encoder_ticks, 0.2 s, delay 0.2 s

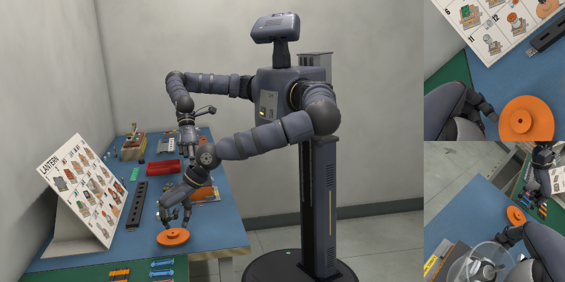R joints 102 29 -105 111 88 -42 14, 458 29 132, 0 0 -100, 33 94 0, 76, tips 16 2 125, 24 94 126, 6 93 125, -10 42 56, -22 41 51. L joints 92 56 -107 87 81 -37 17, 636 305 61, 2 -1 -100, -94 34 -3, 17, tips 15 -24 124, 16 -70 126, 6 -43 74, -10 -40 66, -22 -39 60. Torso joints 633. Base. Camera 904 1241 555, -38 -89 -26, -91 41 -9
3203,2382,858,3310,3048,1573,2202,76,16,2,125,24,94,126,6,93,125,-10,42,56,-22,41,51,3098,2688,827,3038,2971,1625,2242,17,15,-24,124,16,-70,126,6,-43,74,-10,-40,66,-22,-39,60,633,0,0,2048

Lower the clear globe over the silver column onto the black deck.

3196,2381,853,3309,3037,1579,2205,61,15,12,125,23,91,127,6,85,125,-10,42,56,-21,41,51,3098,2688,827,3038,2971,1625,2242,18,15,-24,124,15,-70,126,6,-43,74,-10,-40,66,-21,-39,60,633,0,0,2048
